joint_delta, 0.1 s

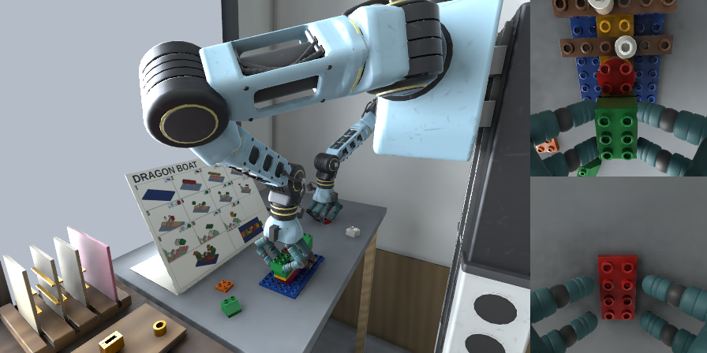R joints 58 61 -106 113 -126 58 -3, 329 -248 1, 0 0 -100, -37 -93 0, 36, tips 19 -26 110, 19 26 111, -19 26 111, -19 -26 111. L joints 79 47 -127 129 -130 61 -87, 279 159 51, 3 -1 -100, -100 3 -3, 25, tips 19 18 108, 19 -23 108, -19 -21 108, -19 20 108. Torso joints 757. Base. Camera 11 646 421, 52 -81 -26, -84 -54 0

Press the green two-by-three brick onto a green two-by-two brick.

R500498500499500500501499t500500500i500500500m500500500r500500500 L492494498489494495502485t500488492i500518488m500516489r500487493 B500500500
